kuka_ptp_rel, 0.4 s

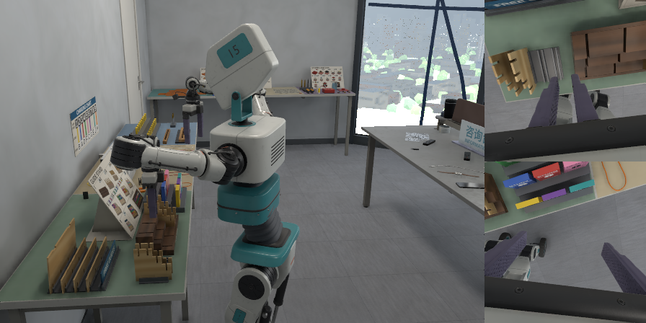R joints 129 60 -113 92 -71 101 -150, 450 -370 323, 0 0 -100, 0 -100 0, 128. L joints 120 52 -115 130 103 -77 97, 342 197 193, 1 -1 -100, 42 -91 1, 22. Torso joints 391. Base. Camera -471 1466 864, 33 -89 -31, -94 -34 0

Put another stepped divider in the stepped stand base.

R: PTP_REL {A1 -0.06, A2 0.00, A3 -0.02, A4 -0.10, A5 -0.02, A6 -0.03, A7 -0.10}
L: PTP_REL {A1 2.43, A2 20.37, A3 -3.10, A4 8.16, A5 -5.20, A6 -7.00, A7 -9.47}
